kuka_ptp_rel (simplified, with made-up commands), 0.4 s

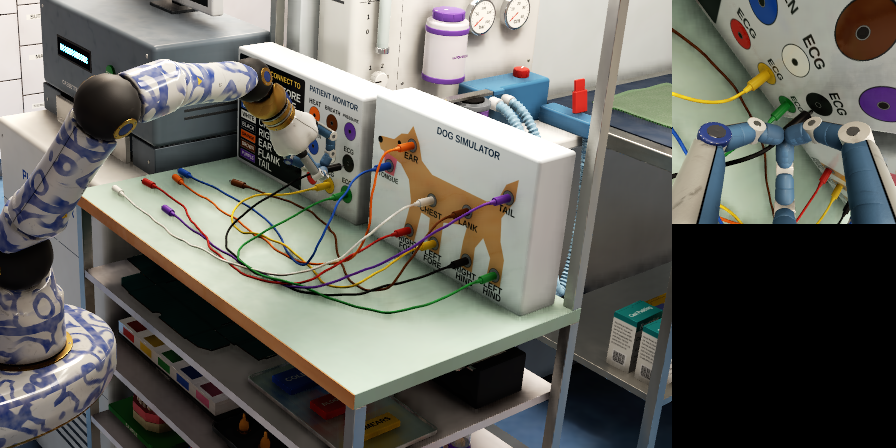R joints 73 32 88 101 -53 43 93, 619 -69 113, 65 -1 -76, 36 -88 32, 3, tips 0 -9 134, 8 4 132, -9 6 134. Torso joints 369. Base. Camera -543 -1580 842, 57 72 -40, 80 -60 5

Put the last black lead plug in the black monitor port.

PTP_REL {A1 -0.87, A2 -0.24, A3 -0.87, A4 -0.31, A5 -0.35, A6 -0.16, A7 0.43}
GRIP(0.0)
